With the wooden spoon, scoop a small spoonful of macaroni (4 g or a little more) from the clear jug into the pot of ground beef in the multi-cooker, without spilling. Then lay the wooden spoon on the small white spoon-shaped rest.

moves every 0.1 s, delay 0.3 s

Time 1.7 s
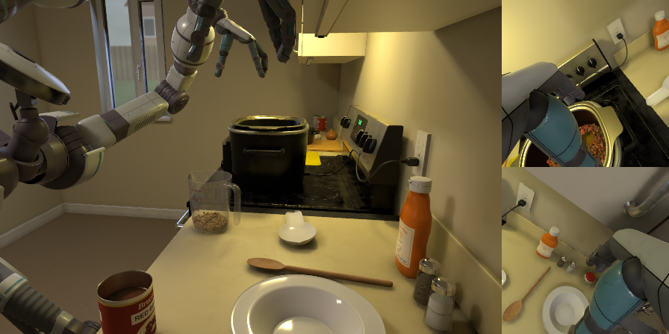C515 R495490387500600500599500486119t521486652i530630654m506630655e411504318 L491496529501600500401501514119t521514652i530370654m506370654e417519602

hold
R499502502501500499500
R497505506503499497500
R495509511507497494500
R493513516509496492500
R492517520511496491500
R491518523513496489500
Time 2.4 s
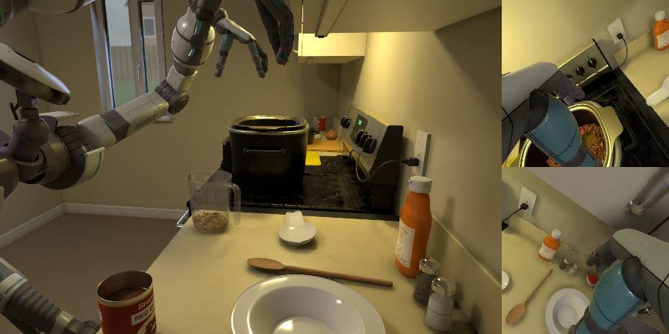C515 R494492390505600505599495488119t521486652i530630654m506630655e410507316 L491496529501600500401501514119t521514652i530370654m506370654e417519601

R490520524514495489500
R490520525514495489500e486530478
R491519523514495489500e486526482
R491517520512496490500
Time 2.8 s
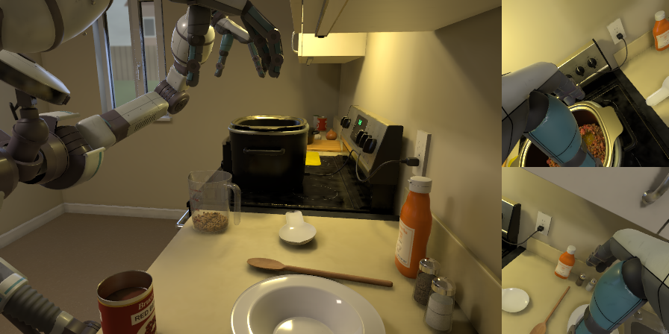C515 R491500401520595523598482492119t521486652i530630654m506630655e406518307 L491496529501600500401501514119t521514652i530370654m506370654e417520602

R493514516510497493500
R496509511507497496500
R498505507504498498500
hold
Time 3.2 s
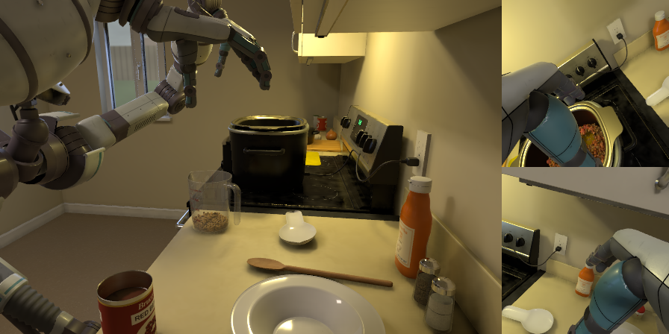C515 R488507410531586540595469493119t521486652i530630654m506630655e402528301 L491496528501600500401501514119t521514652i530370654m506370654e417520601

hold
hold
R500501500
Re498499499 L500501500e499498501
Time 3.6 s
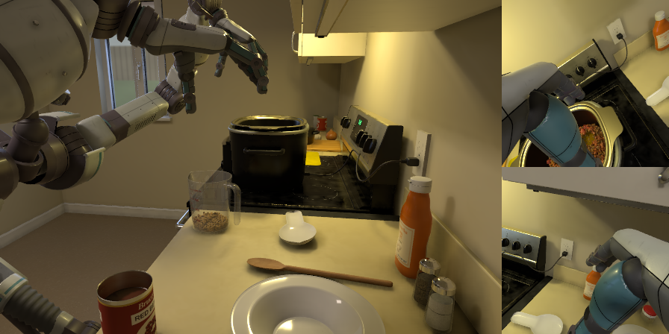C515 R487508412532584543594467494119t521486652i530630654m506630655e401530300 L491496529501600500401501514119t521514652i530370654m506370654e417520601

Le497496502
R500501500e497496498 Le496496503
Re496496498 L500501500e496496504
Re495494497 Le495494504
Re494493497 Le494493505
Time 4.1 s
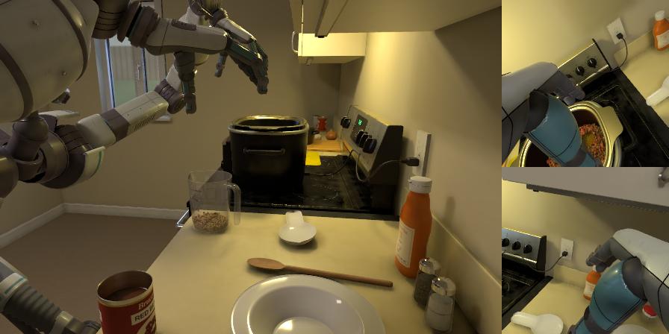C515 R487508412532584543594467494119t521486652i530630654m506630655e400529300 L491496529501600500401501514119t521514652i530370654m506370654e416518602

Re494492497 Le494492505
R500501500e494491497 Le493491506
Re493490497 Le492490506
Re494491497 Le493491505
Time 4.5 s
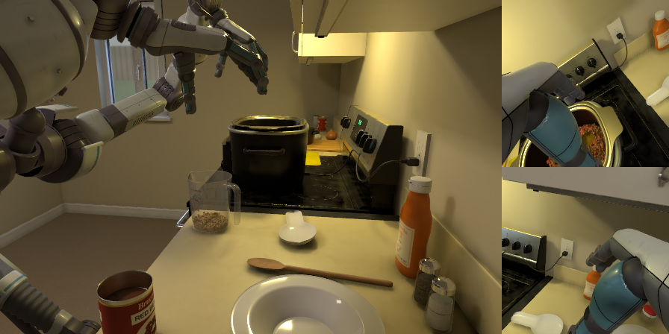C515 R487508412532584543594467494119t521486652i530630654m506630655e399527299 L491496528501600500401501514119t521514652i530370654m506370654e415516604

Re495492497 Le494493505
Re495491497 Le494491505
Re493489497 Le492489506
Re493488497 Le491488506
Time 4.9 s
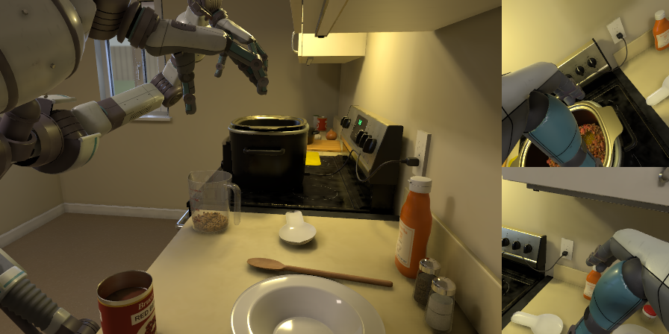C515 R487508412532584543594467494119t521486652i530630654m506630655e396522297 L491496528501600500401501514119t521514652i530370654m506370654e411511606

Re493489497 Le491489506
Re493489498 L500501500e492489505
R500501500500500500500e494489498 Le493489504
Re494489498 Le493489504
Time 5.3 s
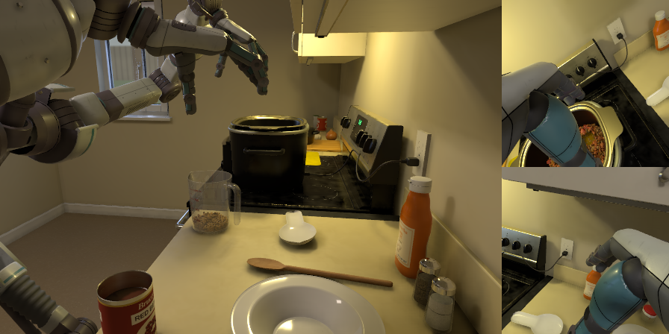C515 R487508412532584543594467494119t521486652i530630654m506630655e393517296 L491496529501600500401501514119t521514652i530370654m506370654e407506609

R500500500e494489498 Le492489505
Re493487498 L499499501e491486505
R499499500e493487498 Le492486504
Re494490498
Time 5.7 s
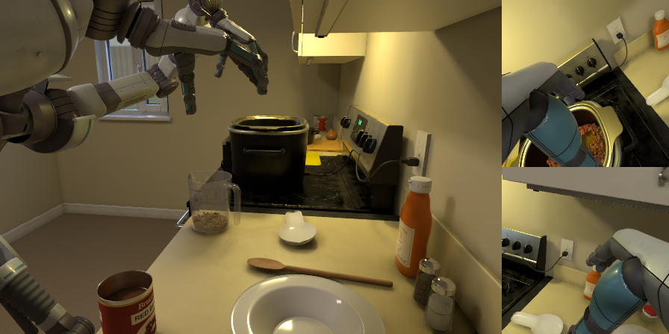C515 R487508412532584543594467494119t521486652i530630654m506630655e390512296 L491497528501600500401501514119t521514652i530370654m506370654e404501610

Le496493501
R501499500 L501499500
hold
R500499500
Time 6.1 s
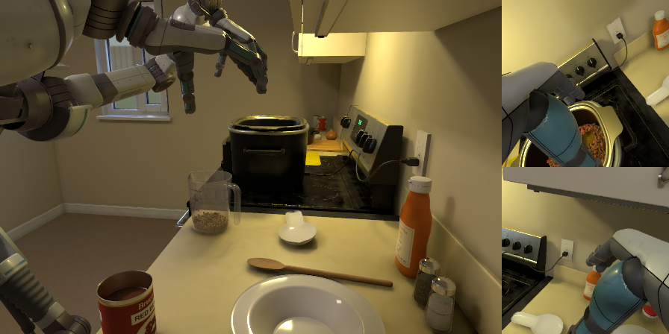C515 R487508412532584543594467494119t521486652i530630654m506630655e388508295 L491496529501600500401501515119t521514652i530370654m506370654e401497612

hold
hold
L500500500
hold
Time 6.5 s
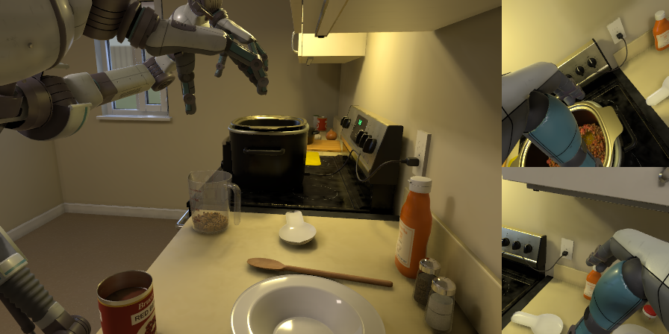C515 R487508412532584543594467494119t521486652i530630654m506630655e388508295 L491496529501600500401501515119t521514652i530370654m506370654e401496612

Li499500500m500503500
Li497500500m500524497
Li494500500m501558479
Li493500499m502567450
Lm502546446
Lm502517462
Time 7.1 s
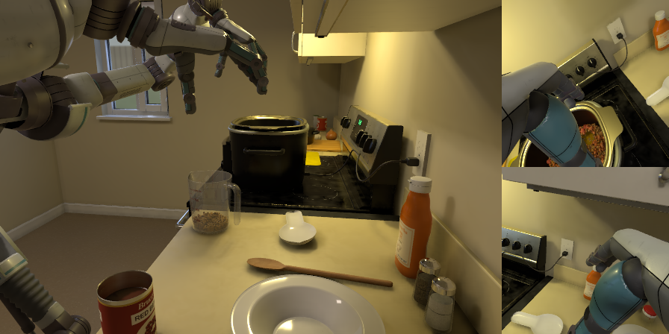C515 R487508412532584543594467494119t521486652i530630654m506630655e388508295 L491496529501600500401501515108t521514652i527370653m506400650e401497612

hold
Lm500501495
Lt500499500i499501500
R501501502502500499500 Lt500496501i500504500
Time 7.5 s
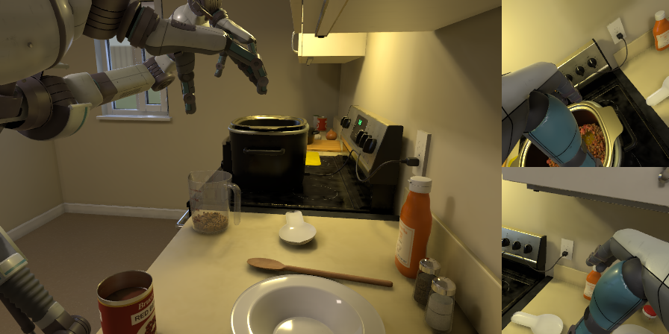C515 R487508412532584543594467494119t521486652i530630654m506630655e388508295 L491496529501600500401501515084t521514652i522374654m509445595e401497612

R502502506505500497500 Lt500493501i500507500
R503504511509500495500 L502503495500502499500t500491501i500507499
R505505515512499494500 L505507487500504499500t500490501i500507499
R507507518515498493500 L508513477500507498500t500490500i500507499
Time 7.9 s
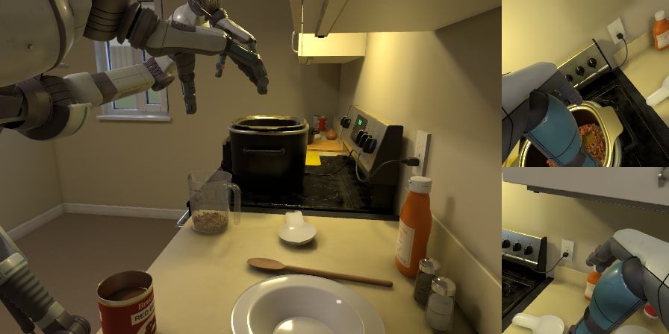C515 R488508413534582546594466493119t521486652i530630654m506630655e388509295 L491496529501600500401501515076t522510653i522381656m508446593e401497612

R508509520517499492500 L512518467500510496500t500489500i500508500
R507510521517499491500e505531504 L514523460500513495500t500489500i500510496
R507509523517499491500 L516525457500514495500t500491498i501511490
R506510524518499491500 L516525456499515495500t500490492i502510485
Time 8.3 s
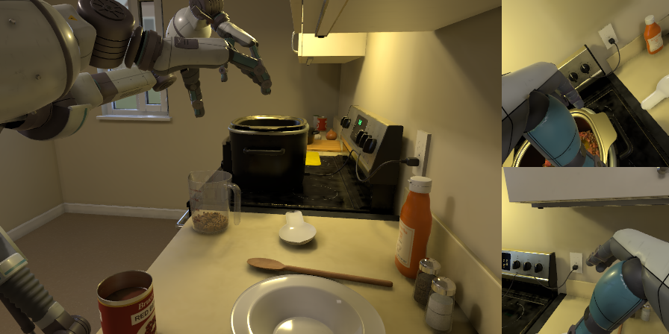C515 R491510422541567562590459486119t521486652i530630654m506630655e389519295 L494501519504600500403504525058t522497653i522391655m508446593e405497610

R505514524518499492500 L516527456499515495500t501489486i502509485
R503516524518500492500e511557518 L516525456499515494500t502490482i502508490e520504487
R501518524518501492500e509562523 L516525457499515494500t502493487i502509496e520503486
R496521525517502492500e506571530 L515523458499514495500t501493493i501503499e521505485
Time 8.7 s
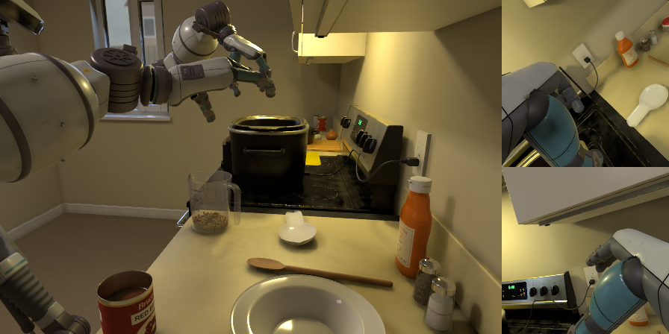C515 R493514432546544577585452476119t521486652i530630654m506630654e394537300 L501512500511599499411510545036t522482646i524406639m508446593e414499605

R493524525517503493500e502578537 L514523460499513495500t500492498i500504500e522507484
R489528525516504495500e496581542 L514523462499513496500t500501502i500501500e522508483
R484533525515506496500e488581547 L515521463499513497500t500498501i501507498m500500497e522508482
R480535524515508497500e479579552 L515521462500514497500t500499500i500502500m501500500e523508479
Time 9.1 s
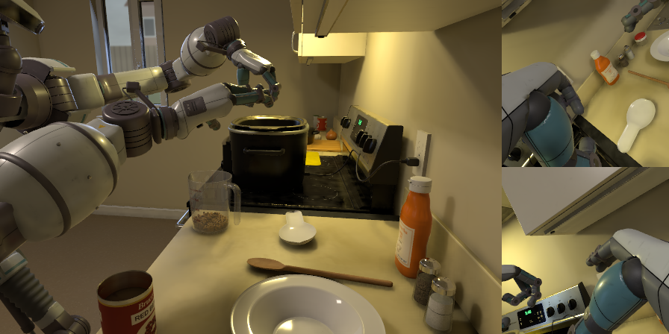C515 R493520441551522583580451464119t521486652i530630654m506630654e396557307 L508521484517599496422516561024t524474633i525413635m508446593e421500600

R476536522514510499500e473576556 L516522460500515497500t500495499m500500501e526508476
R472536519514513502500e468570559 L518523457500515497500t500495498i500503500m500500501e528509471
R471533515513515504500e467561559 L519524456501516498500t501490496i502510496m500500496e530511467
R472528512511516505500e469550558 L520523456501517499500t500499500i500499501m500500501e530511463
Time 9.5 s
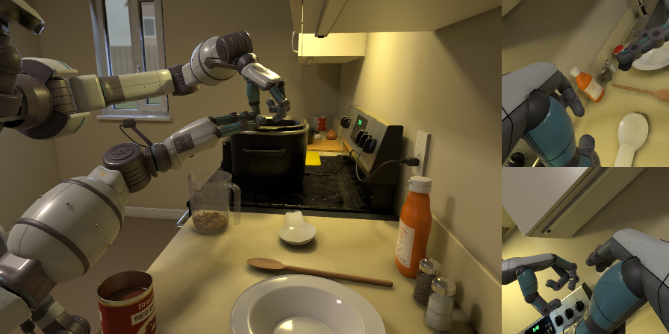C515 R485535452561500579572458445119t521486652i530630654m506630654e388598332 L515532465520598492439519577018t524470634i526417635m509446592e435503588

R472524509509516507500 L521523455502517501500i499495502m500500501e531512458
R473520507508516508500 L522522455502517501500e531512453
R474519505507515508500 L522522455503518502500
R474518504507516509500e475525553 L522522456504518502500
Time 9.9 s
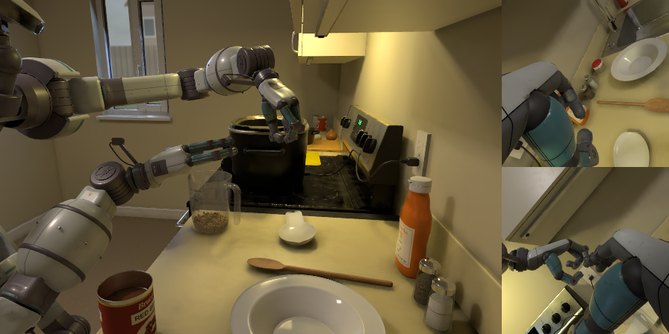C515 R473547456578494563559474424119t521486652i530630654m506630654e375620355 L524542445518598490461517590013t524466633i526419635m508446592e448508572

R475517503506516510500e484518548 L523520456504517503500
R476517503506515510500e485514546 L523519457504517503500
R478522503504513512500e480513543 L523521458504517503500
R480526504502510514500e477510537 L522522458505517503500
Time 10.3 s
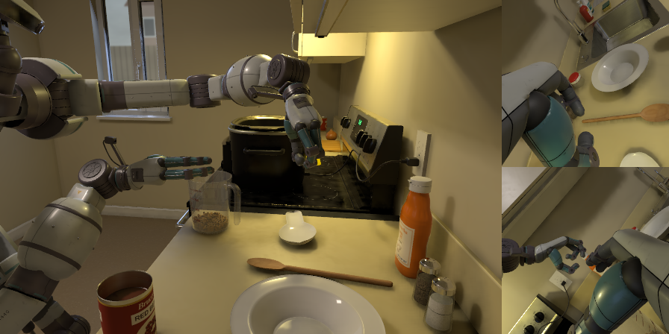C515 R462555457590499543542489410119t521486652i530630654m506630654e365630377 L534552426511599491486510598016t524467633i525416636m508446593e461514547

R485527503499506515500e481507525 L520523461505516502500
R489528501497501515500e485504513 L517526465504514502500
R493528501496498514500e487503506 L514530473503511502500
R495525501496498514500e490502503 L511532480503509501500
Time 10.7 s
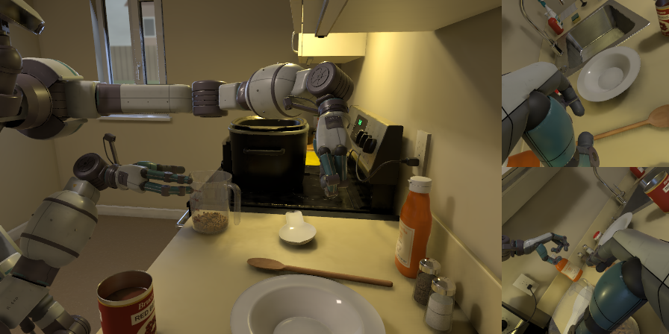C515 R454566457594516529529499404119t521486652i530630654m506630654e356634392 L543561409503600496511504599016t524467633i525416636m508446593e468518514

R496521502497498512500e493501503 L507529489503506500500
R497514501498498508500 L504521494502503499500
R499508501498499504500 L503511498501501499500
hold
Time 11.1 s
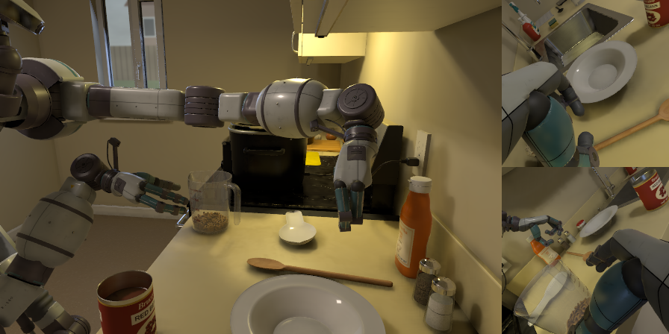C515 R452577457589533530532500405119t521486652i530630654m506630654e352635393 L547573399500600498525502597016t524467633i525416636m508446593e467522491

R500501500500500501500
L501500501
hold
L500506500
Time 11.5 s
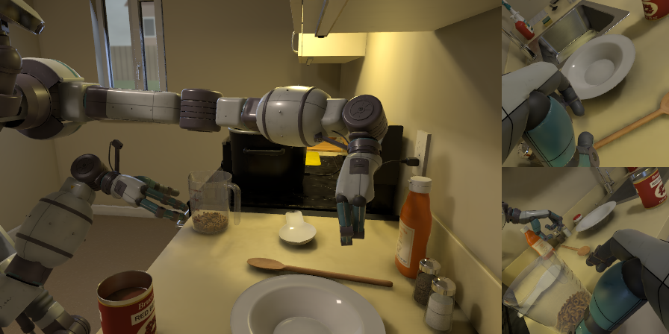C515 R451581458587539530533500405119t521486652i530630654m506630654e350635394 L548578398500600500526500596016t524467633i525416636m508446593e466523483

L499514499
L498524499
L497531498
L498532499
